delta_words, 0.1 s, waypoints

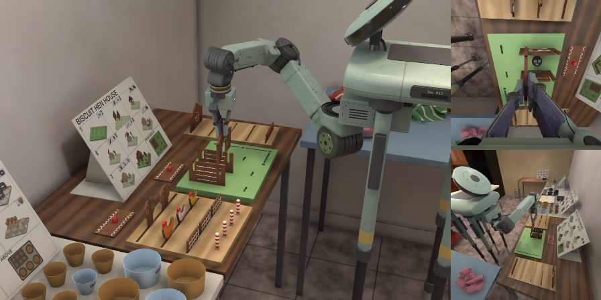R -5 724 1585, 5 98 17, -95 -1 31, 6. Base. Camera 926, 0 45 89, 100 -1 0

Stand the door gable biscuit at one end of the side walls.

R down 4 near 1 tipaway 0 open 2 B500500500
